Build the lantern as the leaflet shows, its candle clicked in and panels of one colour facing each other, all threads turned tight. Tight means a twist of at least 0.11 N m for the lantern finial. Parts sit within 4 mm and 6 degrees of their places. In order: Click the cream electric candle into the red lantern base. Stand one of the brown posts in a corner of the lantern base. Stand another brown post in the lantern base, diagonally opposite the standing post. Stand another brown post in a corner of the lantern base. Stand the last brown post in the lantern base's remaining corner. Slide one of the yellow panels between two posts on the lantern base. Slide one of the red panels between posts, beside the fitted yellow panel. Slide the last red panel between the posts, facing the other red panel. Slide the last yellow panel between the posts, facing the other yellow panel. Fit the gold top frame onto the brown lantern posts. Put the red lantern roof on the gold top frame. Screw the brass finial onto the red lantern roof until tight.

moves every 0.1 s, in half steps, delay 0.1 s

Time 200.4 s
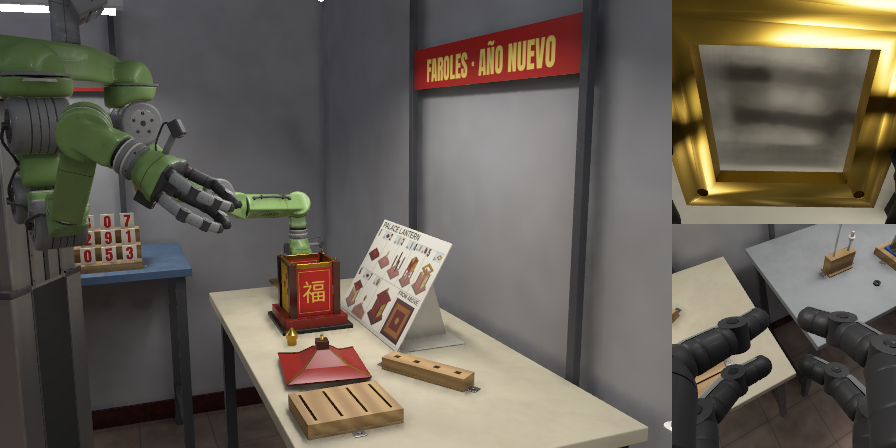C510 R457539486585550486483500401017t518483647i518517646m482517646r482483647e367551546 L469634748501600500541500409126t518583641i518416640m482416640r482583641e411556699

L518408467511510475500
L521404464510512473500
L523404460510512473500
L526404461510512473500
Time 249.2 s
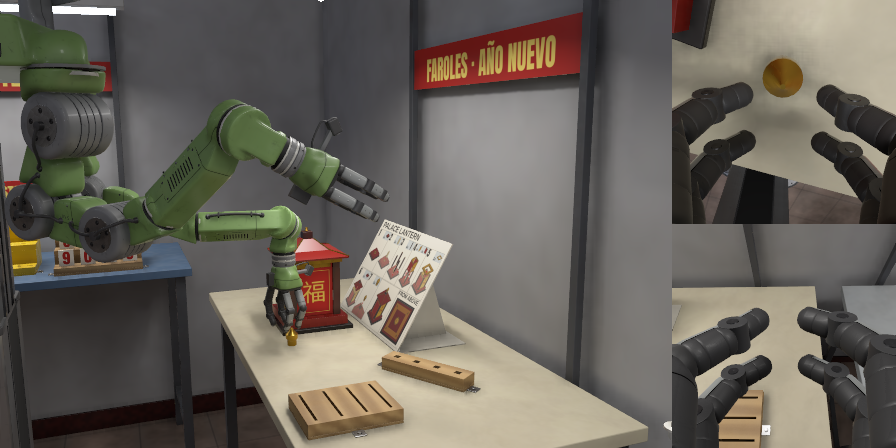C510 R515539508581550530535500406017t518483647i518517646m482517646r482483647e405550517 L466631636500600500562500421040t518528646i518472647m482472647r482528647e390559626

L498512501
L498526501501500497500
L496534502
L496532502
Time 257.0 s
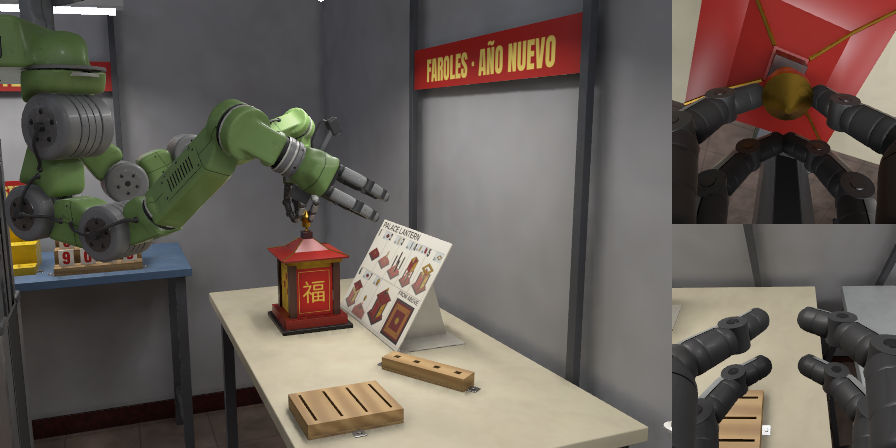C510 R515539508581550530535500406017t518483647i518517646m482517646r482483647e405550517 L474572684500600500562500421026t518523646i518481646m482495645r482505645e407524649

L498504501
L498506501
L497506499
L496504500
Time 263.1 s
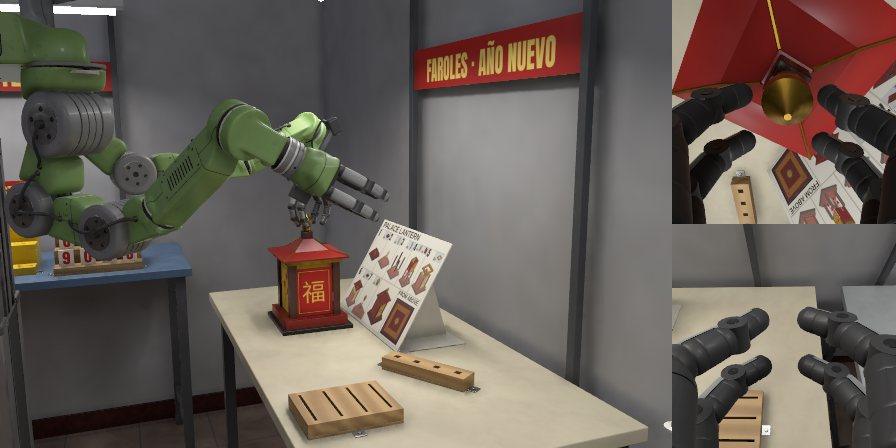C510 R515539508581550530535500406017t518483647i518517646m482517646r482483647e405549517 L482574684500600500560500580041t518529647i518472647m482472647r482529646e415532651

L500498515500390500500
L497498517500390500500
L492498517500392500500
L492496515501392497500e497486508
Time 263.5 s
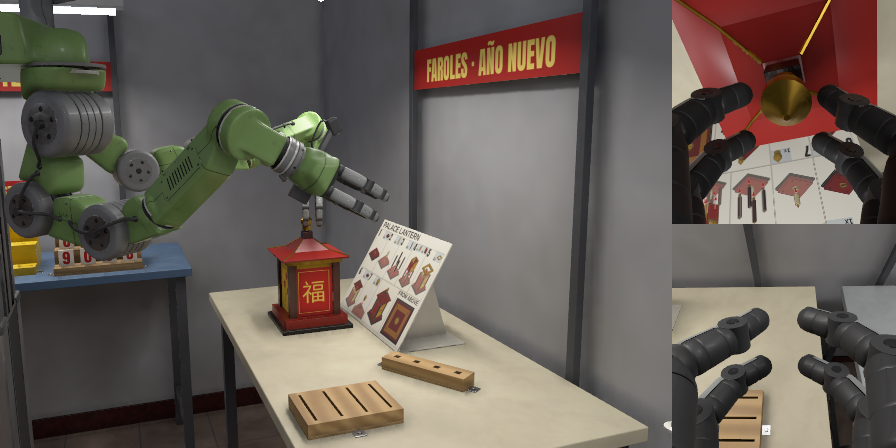C510 R515539508581550530535500406017t518483647i518517646m482517646r482483647e405549517 L482574687499600500483500599041t518529647i518472647m482472647r482529646e415525653

L488498512502390499500e495496509
L485498511500390500500e494502507
L482498508500390500500e493504508
L480500505499390498500e491510504
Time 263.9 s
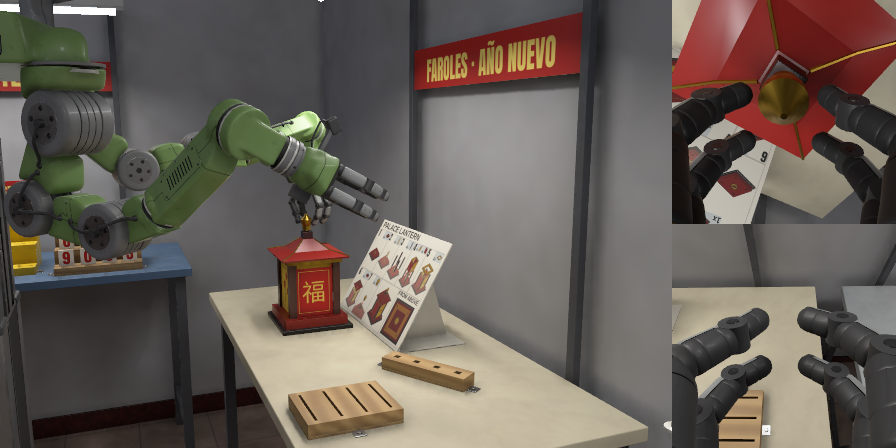C510 R515539508581550530535500406017t518483647i518517646m482517646r482483647e405549517 L481574690499600500417500556041t518529647i518472647m482472647r482529646e414523654

L481498502500390500500e488506499
L479498499500390500500
L482498495500392500500e489504494
L481500491500390500500e489512496
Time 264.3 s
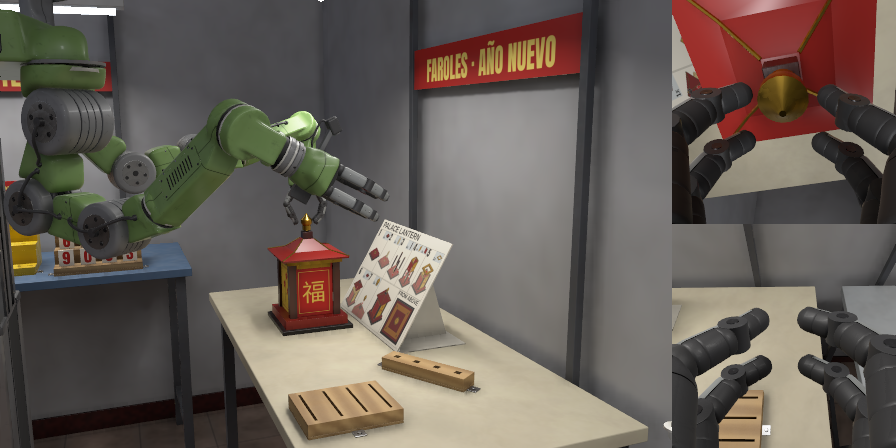C510 R515539508581550530535500406017t518483647i518517646m482517646r482483647e404549517 L477574691500600500402500479041t518529647i518472647m482472647r482529646e411524654

L484498490500390500500e491512495
L487496486500390500500e492504493
Re500500500 L491500485500390500500e493502490
L492500484500390500500e497506493
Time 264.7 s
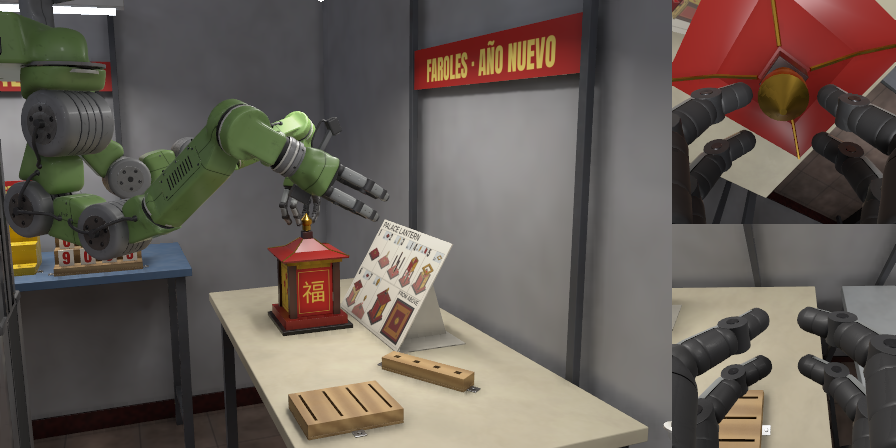C510 R515539508581550530535500406017t518483647i518517646m482517646r482483647e405549517 L474574689500600500448500415041t518529647i518472647m482472647r482529646e408527652

Re504506498 L494500483500390500500e498502492
L499498483500390500500e501498493
L503498483500390500500e504498494
L504498485500398500500t500497500i500503500m500503500r500497500e506496493
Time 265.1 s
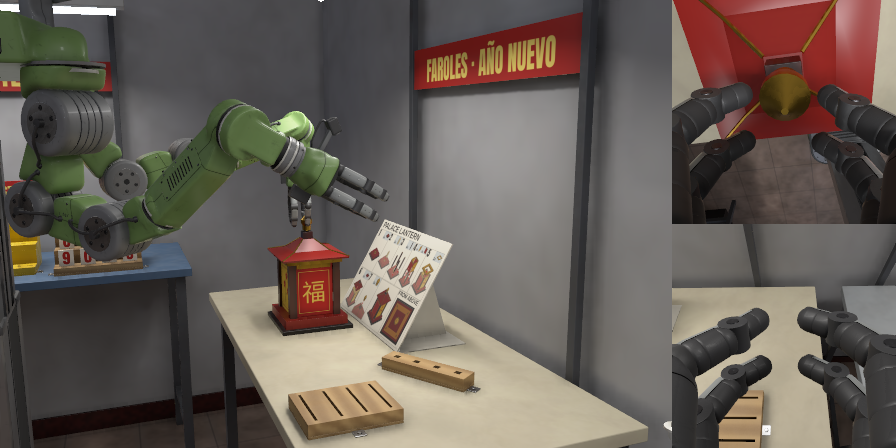C510 R515539508581550530534500406017t518483647i518517646m482517646r482483647e405550517 L474574685500600500526500404041t518529647i518472647m482472647r482529646e407527650

L503496492499436498500t500491500i500508500m500508500r500492500
L501498497499476498500t500497499i500504499m500505499r500496499
L497500499t500486496i500520494m500520494r500480494
Lt500499500i500503500m500503500r500497500
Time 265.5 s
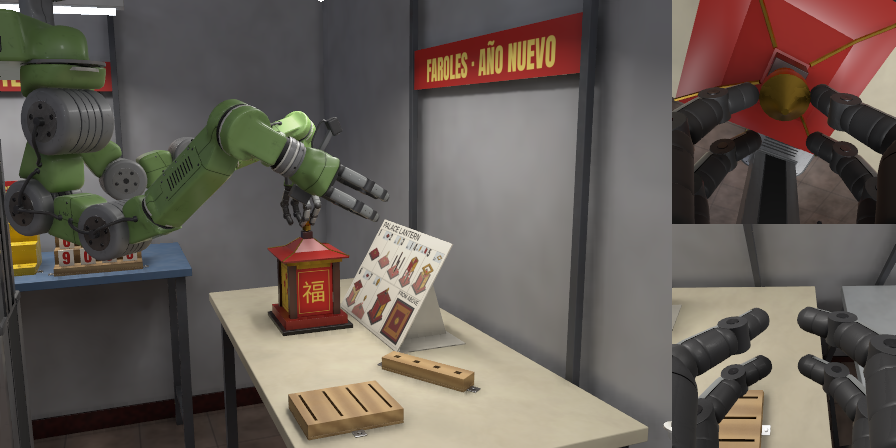C510 R515539508581550530535500406017t518483647i518517646m482517646r482483647e405549517 L475574683500600500569500427031t518523647i518476647m482477647r482524646e407526649

Lt500502501i500498501m500502502r500498502
Lt500494498i500510497m500504499r500497499
Lt500480492i500529488m500524489r500476489
Lt500469484i500542475m500538475r500462476
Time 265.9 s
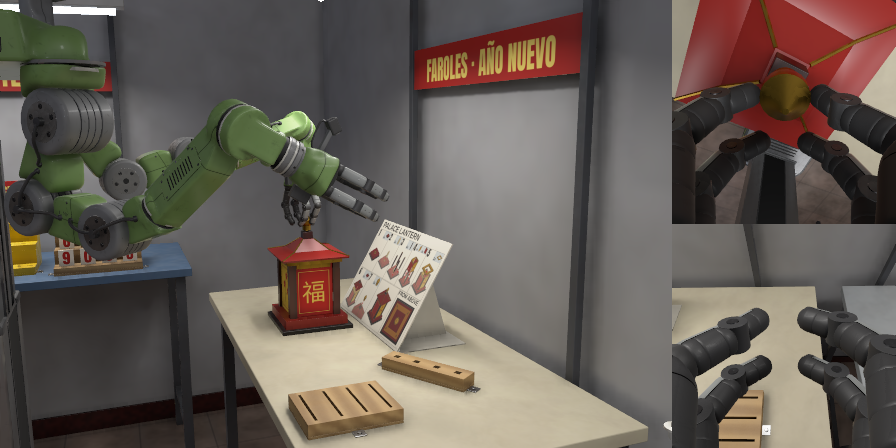C510 R515539508581550530535500406017t518483647i518517646m482517646r482483647e405549517 L475574683501600500569500427029t518523646i518478646m482484646r482517646e407526649

Lt500468484i500543474m500532478r500468479
L496498502500508500500t500467483i500544473m500528481r500471481
L494498505500544500500t500468484r500472482
L490498511500584500500
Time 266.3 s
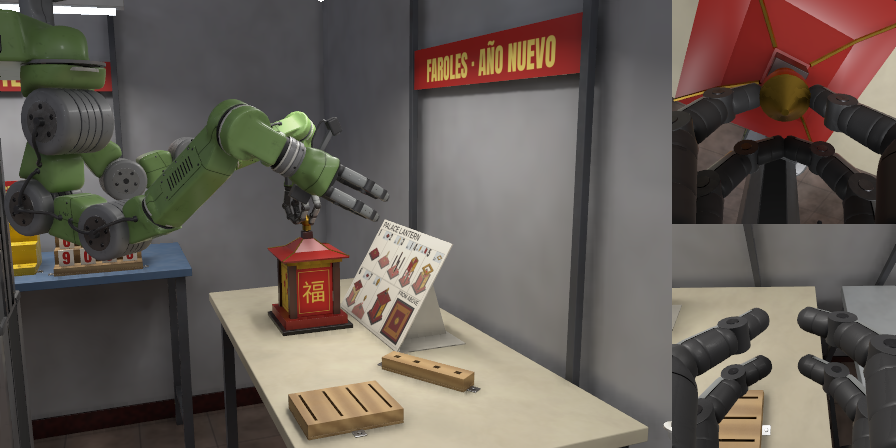C510 R515539508581550530535500406017t518483647i518517646m482517646r482483647e405549517 L475574684500600500567500426025t519520645i518480646m482496640r482505640e407526649

L492498515500606500500
Re502498499 L494498516500610500500e508524512
Re502496499 L497498517502610499500e511526515
L501498517500610500500
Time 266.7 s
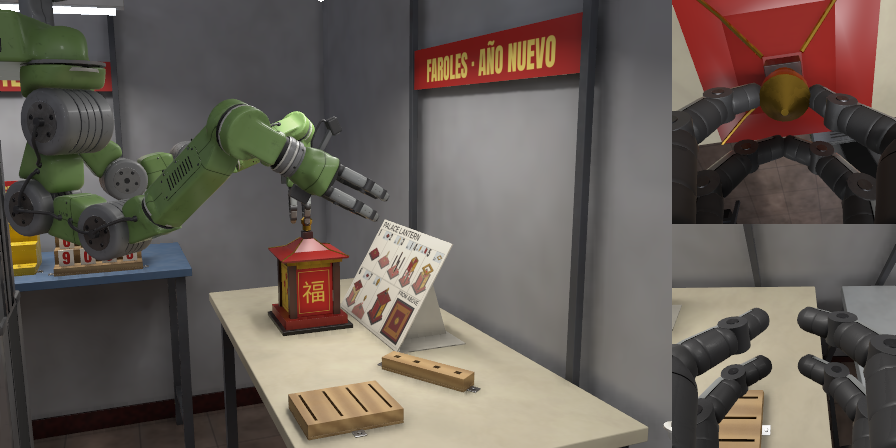C510 R515539508581550530535500406017t518483647i518517646m482517646r482483647e405549517 L474574686500600500504500400025t519520645i518480646m482496641r482505641e408530651

L505498515500610500500
L508498512500610500500
L509498509500610500500e512496508
L511498506500610500500
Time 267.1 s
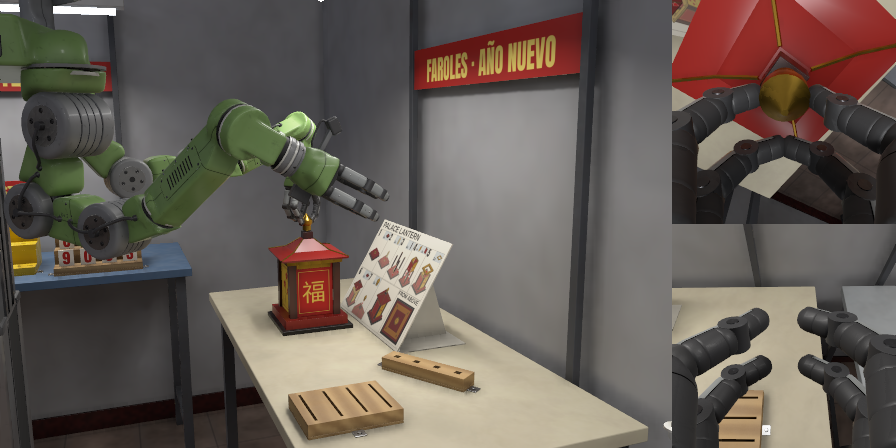C510 R515539508581550530535500406017t518483647i518517646m482517646r482483647e405549517 L475574690500600500430500429025t519520645i518480646m482496641r482505641e410533654

L512498503500610500500
L513498500499610498500
L514498498499610498500
L513498494500610500500
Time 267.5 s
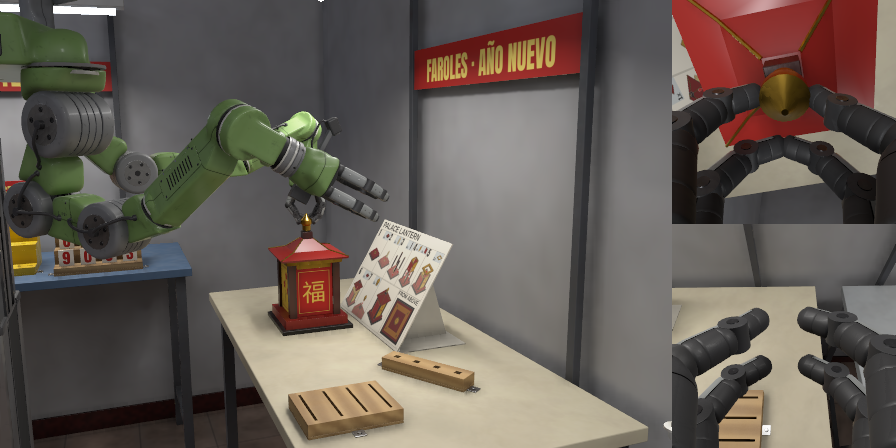C510 R515539508581550530535500406017t518483647i518517646m482517646r482483647e404549517 L479574691500600499400500501025t519520645i518480646m482496641r482505641e414532655

L511498490500610500500
L510498489500610500500
L507498486502610499500
L503498483502610499500
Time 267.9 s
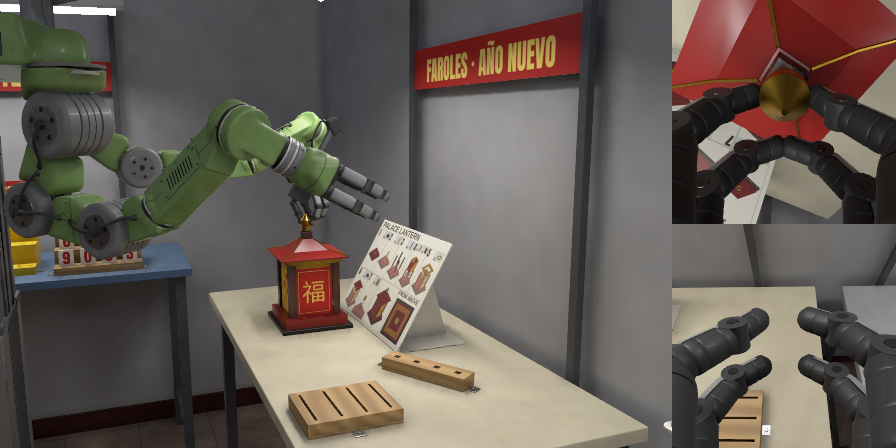C510 R515539508581550530535500406017t518483647i518517646m482517646r482483647e404549517 L482574690499600499432500574025t519520645i518480646m482496641r482505641e417533655

Re502502499 L501498482500610500500e503500492
L499498483498610501500
L494498483500610500500
L490498483500610500500
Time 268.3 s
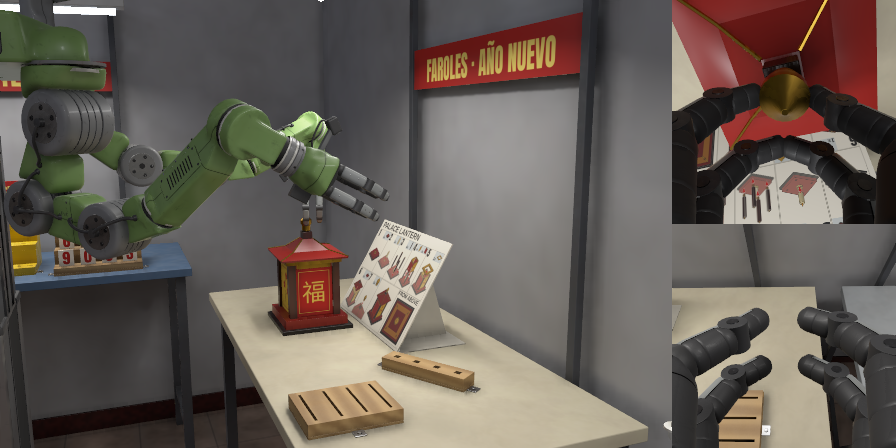C510 R515539508581550530534500406017t518483647i518517646m482517646r482483647e404549517 L483574686499600500507500600025t519520645i518480646m482496641r482505641e417534653

L486498484500610500500
L485498487500610500500
L482498491500610500500
L481498491500608500500
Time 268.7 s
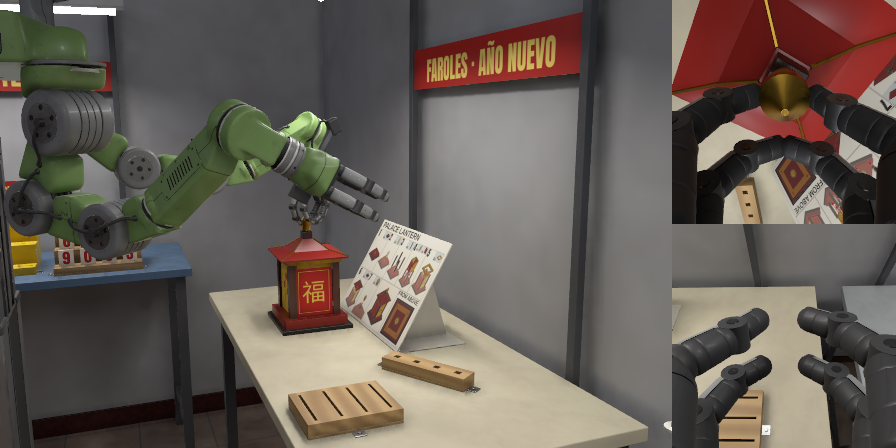C510 R515539508581550530535500406017t518483647i518517646m482517646r482483647e404549517 L481574683500600501577500564025t519520645i518480646m482496641r482505641e416539651

L480498496500608500500
L479498499500602500500
L487498500500566500500
hold
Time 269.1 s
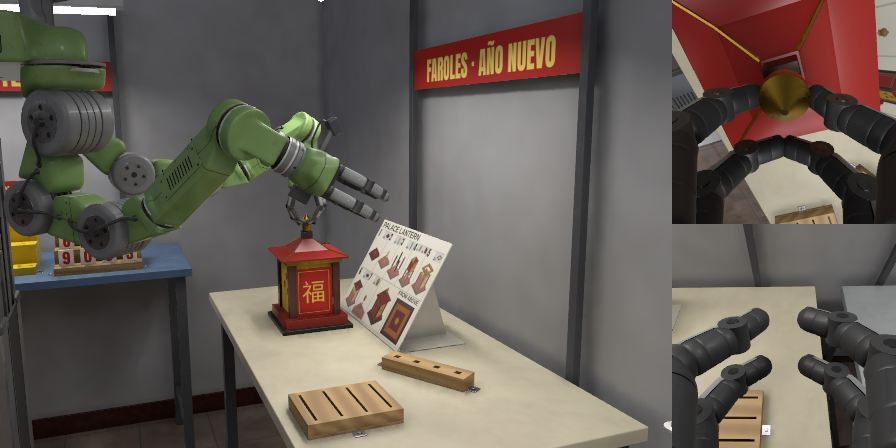C510 R515539508581550530535500406017t518483647i518517646m482517646r482483647e404549517 L478574682500600501600500491025t519520645i518480646m482496641r482505641e413540650

L497498499500504500500
Le494464496
Le494464496
L496498500
hold
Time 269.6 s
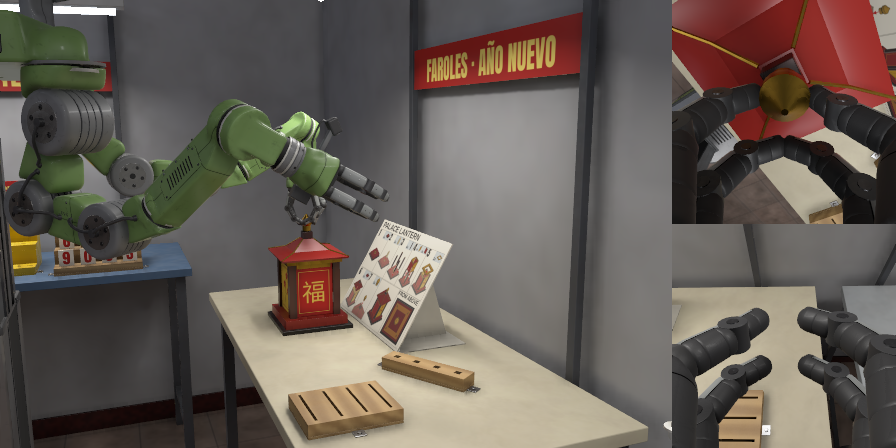C510 R515539508581550530535500406017t518483647i518517646m482517646r482483647e404549517 L478574682500600501598500480025t519520645i518480646m482496641r482505641e413540650

Lt500475489i500536482m500522487r500478487
Lt500491497i500513496m500508496r500492496
Lt500501500i500500501m500499500r500500501
Lt500501500i500499500r500501500
Lt500501500i500499500m500499500r500501500
Lt500501499i500498499m500499499r500502499
Lt500505500i500495500m500492501r500508501
Lt500508500i500493500m500484503r500515503
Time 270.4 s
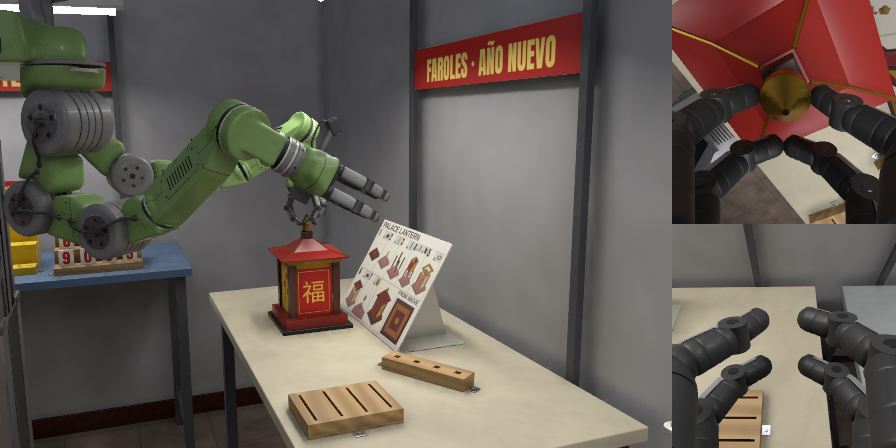C510 R515539508581550530535500406017t518483647i518517646m482517646r482483647e404549517 L478574682500600501598500480031t519524646i518477646m482492641r482508641e413540650

Lt500506501i500495500m500483504r500516504
Lt500502501m500487504r500513504
L497498499500492500500t500498500m500492502r500508502
L504498498500456500500t500498500r500505501
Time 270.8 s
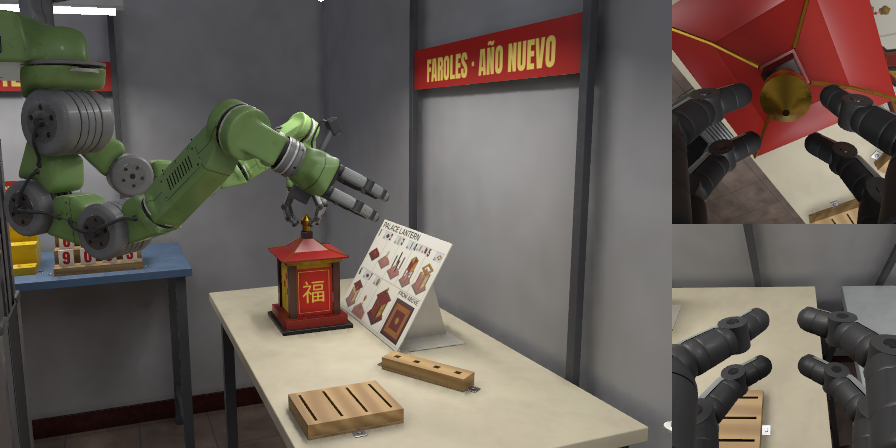C510 R515539508581550530535500406017t518483647i518517646m482517646r482483647e404549517 L478574682500600501598500480043t519530646i518471646m482475646r482525646e413540650

L511498499500416500500
L514498502500394500500m500498500
L513498505500390500500
L511496508499390498500
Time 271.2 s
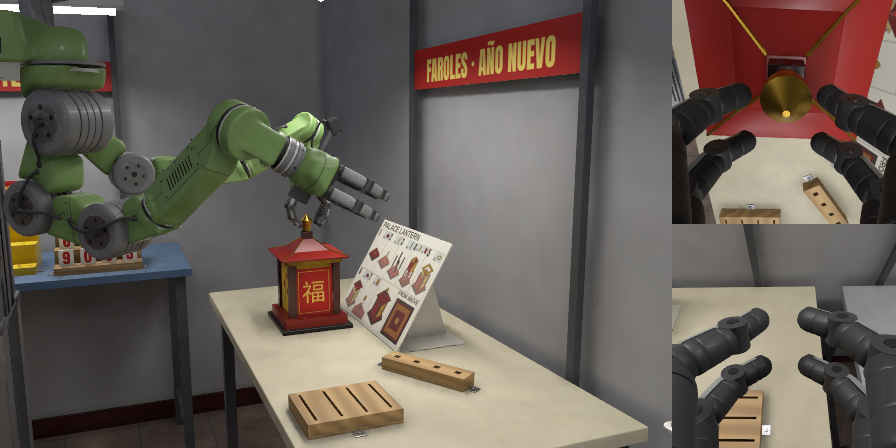C510 R515539508581550530535500406017t518483647i518517646m482517646r482483647e404549517 L480574682499600501591500541041t519529646i518471646m482472646r482528646e414536650

L508498512499392498500
L505498515500392500500
L503498516502390499500
L500498515502390499500
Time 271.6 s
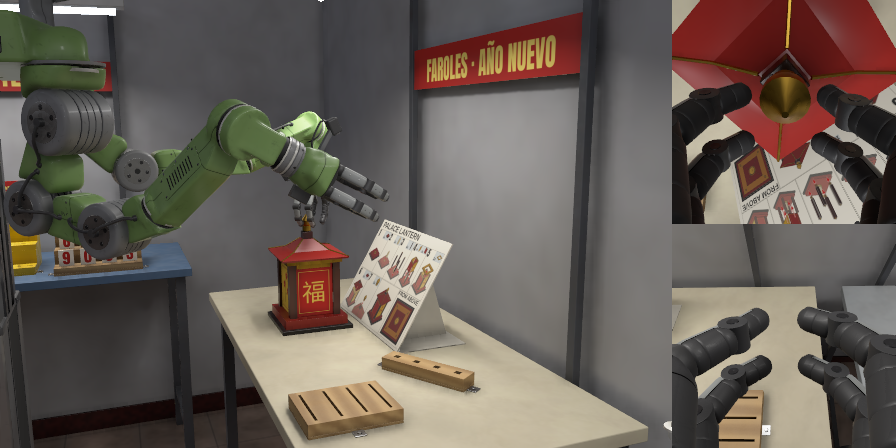C510 R515539508581550530535500406017t518483647i518517646m482517646r482483647e404549517 L483574685499600500534500594041t519529646i518471646m482471646r482528646e415530652

L496498515500390500500
L493498514500392500500
L490498516499392498500
L487498515499390498500e494488507
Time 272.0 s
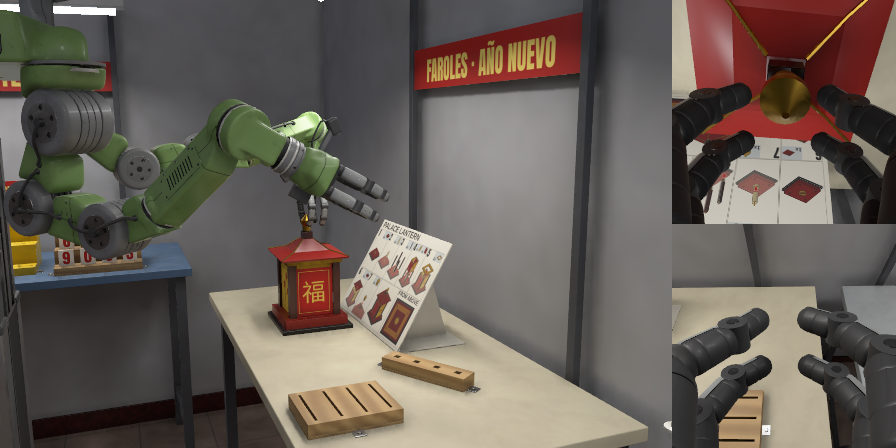C510 R515539508581550530535500406017t518483647i518517646m482517646r482483647e404549517 L482574688499600500455500589041t519528646i518471646m482471646r482528646e415524653

L485498511500390500500e494498505
L484498508500390500500e493508503
L480498505500390500500e491510504
L478500501500392500500e489510501
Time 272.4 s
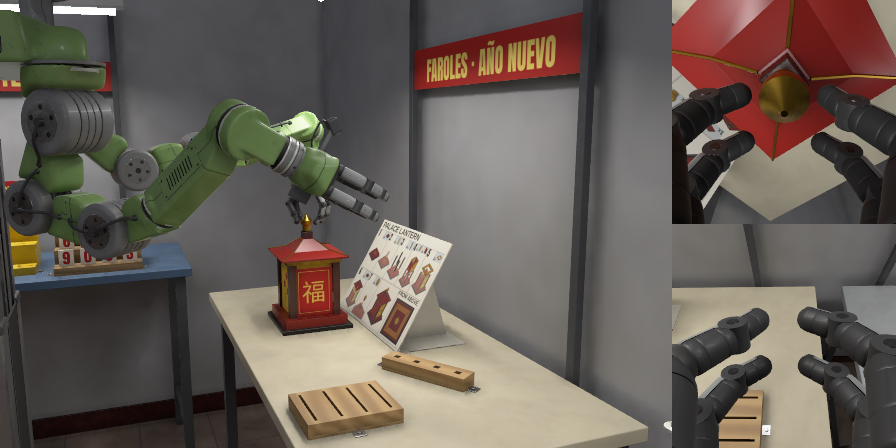C510 R515539508581550530535500406017t518483647i518517646m482517646r482483647e404549517 L480574691500600500404500529041t519528646i518471646m482471646r482528646e413523654

Re502500499 L479498499500392500500e488502497
L480500496500390500500e489504496
L483498492500390500500e490506493
L485500487500390500500
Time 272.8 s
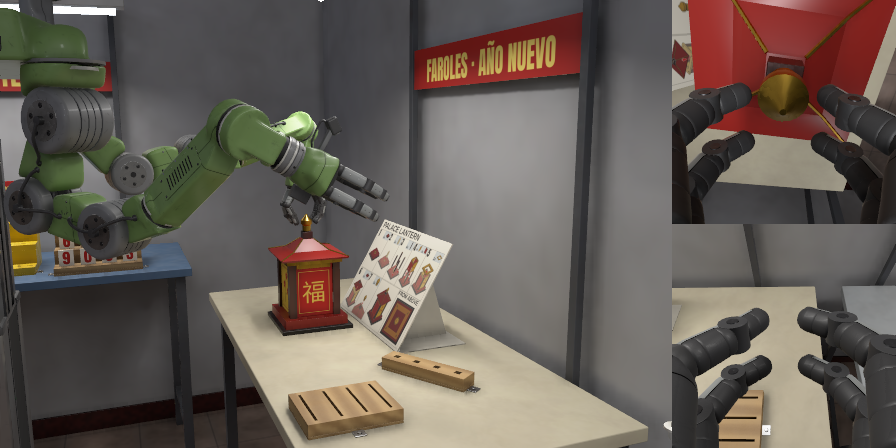C510 R515539508581550530535500406017t518483647i518517646m482517646r482483647e404549517 L476574691500600500413500451041t519528646i518471646m482471646r482528646e410525654

L487498486500390500500e491504491
L489498485500390500500e494512492
L492498484500390500500e497508493
L496498482500390500500e498502492
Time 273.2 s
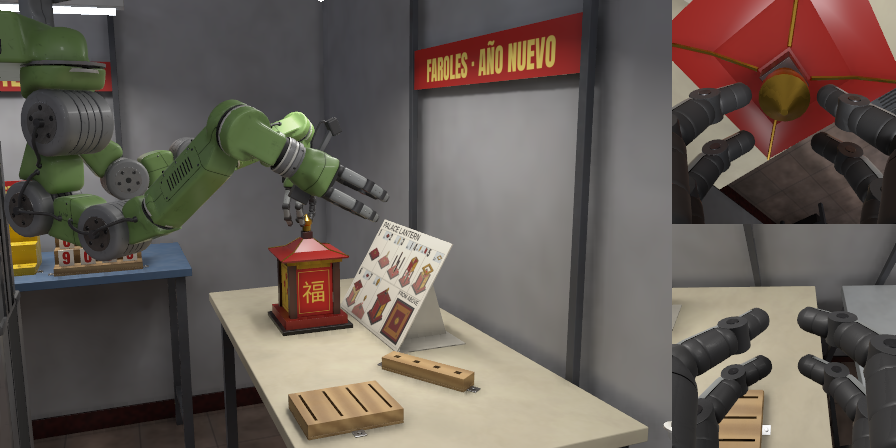C510 R515539508581550530534500406017t518483647i518517646m482517646r482483647e405550517 L474574688500600500476500403041t519528646i518471646m482471646r482528646e407526651

L499498483500390500500e501500493
L501500484499390498500e504498494
L504498485499398498500t500498500i500502500m500502500r500498500
L502498490500436500500t500492500i500507500m500507500r500492500
